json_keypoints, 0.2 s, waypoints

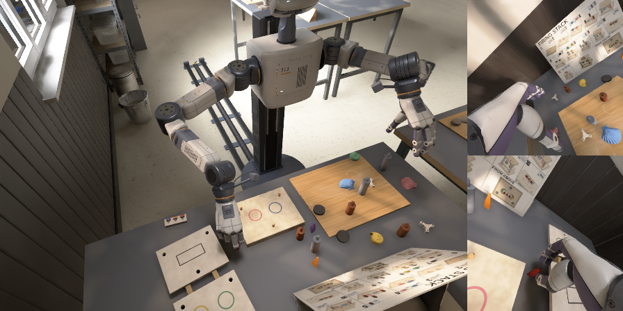R 614 -458 73, 7 -1 -100, 98 -18 7, 24, tips 15 27 125, 24 67 126, 6 66 125, -10 40 66, -22 39 60. L 614 115 269, 0 0 -100, -100 0 0, 96, tips 15 12 123, 21 -106 124, 4 -106 125, -13 -107 122, -28 -104 102. Base. Camera 1032 -553 878, -68 19 -71, 34 94 -8
{"right": {"points": [606.5, -456.0, 192.7, 592.5, -453.8, 71.5, 636.2, -461.6, 74.4], "thumb": [15.2, 27.1, 124.5], "index": [23.9, 66.8, 125.6], "middle": [6.2, 66.2, 124.8], "ring": [-10.0, 39.9, 65.9], "little": [-21.6, 39.2, 59.6]}, "left": {"points": [614.2, 114.8, 389.2, 556.2, 114.7, 269.2, 672.2, 114.7, 269.3], "thumb": [15.1, 12.0, 123.1], "index": [21.1, -105.7, 124.2], "middle": [4.0, -106.2, 125.3], "ring": [-12.5, -106.9, 121.5], "little": [-28.1, -104.4, 102.2]}, "base": [0.0, 0.0, 0.000]}

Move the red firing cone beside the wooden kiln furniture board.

{"right": {"points": [605.7, -456.0, 167.8, 592.9, -453.6, 46.5, 636.3, -461.8, 49.8], "thumb": [15.3, 27.5, 124.4], "index": [24.0, 66.6, 124.8], "middle": [6.2, 66.4, 125.6], "ring": [-10.0, 39.8, 65.3], "little": [-21.3, 38.4, 59.0]}, "left": {"points": [614.4, 114.6, 389.1, 556.4, 114.5, 269.1, 672.4, 114.6, 269.1]}, "base": [-0.4, 0.0, 0.000]}
